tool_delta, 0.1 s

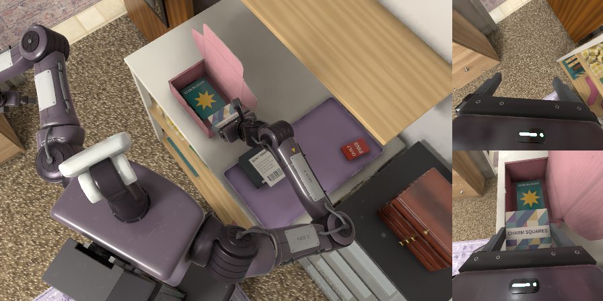R 0 1196 586, -39 74 55, 81 0 58, 92. L -727 1219 677, -6 90 42, 100 7 0, 110. Base. Camera 1312, 0 93 37, 100 0 0

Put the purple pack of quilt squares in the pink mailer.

R531499530500497499491 L500500500500500500500 B500500500
